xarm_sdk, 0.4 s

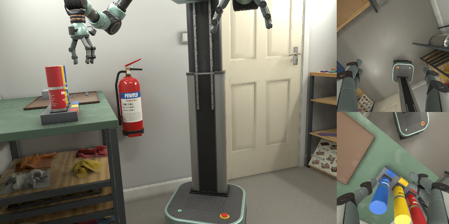R 425 -415 1068, 1 0 -100, 27 96 0, 69, tips 0 -44 145, 12 42 146, -12 43 146. L 595 233 1133, 0 0 -100, 0 -100 0, 126, tips 0 75 145, 12 -74 147, -12 -74 147. Base. Camera 1415 284 1058, -93 -32 -20, -31 95 -6
right.set_servo_cartesian([425.4, -415.4, 1067.6, 180.0, 0.5, 164.3])
right.set_gripper_position(468)
right.move_thumb(0.0, -44.1, 145.5)
right.move_index(11.5, 42.2, 146.2)
right.move_middle(-11.5, 42.8, 146.5)
left.set_servo_cartesian([594.9, 232.6, 1133.1, -180.0, 0.1, 0.0])
left.set_gripper_position(850)
left.move_thumb(0.0, 75.1, 145.5)
left.move_index(11.5, -74.1, 146.5)
left.move_middle(-11.5, -74.1, 146.5)
base.move(0.0, 0.0, 0.0)

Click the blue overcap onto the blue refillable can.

right.set_servo_cartesian([424.2, -413.6, 1066.4, 179.8, 0.3, 164.4])
right.set_gripper_position(473)
right.move_thumb(0.0, -44.5, 145.4)
right.move_index(11.5, 42.3, 146.1)
right.move_middle(-11.5, 43.2, 146.5)
left.set_servo_cartesian([595.4, 232.4, 1133.0, -180.0, 0.1, 0.0])
base.move(-0.1, 0.0, 0.0)
